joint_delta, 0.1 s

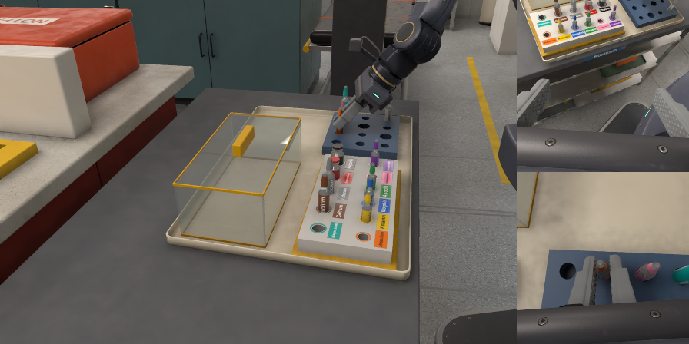R joints 16 25 14 127 62 -31 113, 485 -271 853, 61 -16 -78, -26 -97 0, 14. L joints -11 -36 -19 125 13 65 116, 273 217 1081, 43 -61 -66, -77 -63 7, 110. Torso joints 448. Camera 745 650 1287, -7 -86 -51, -99 11 -4

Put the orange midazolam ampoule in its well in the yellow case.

R469447488491623523391496
